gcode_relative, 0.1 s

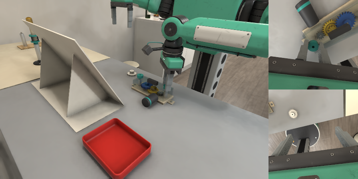R 431 -257 236, 0 0 -100, 0 -100 0, 110. L 509 109 64, 0 0 -100, -61 -79 0, 25. Base. Camera 960 406 354, -59 -62 -51, -74 68 3

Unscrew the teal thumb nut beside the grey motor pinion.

T2 G91 G1 X0.0 Y0.0 Z0.0 A0.1 B0.0 C12.0 S0.0
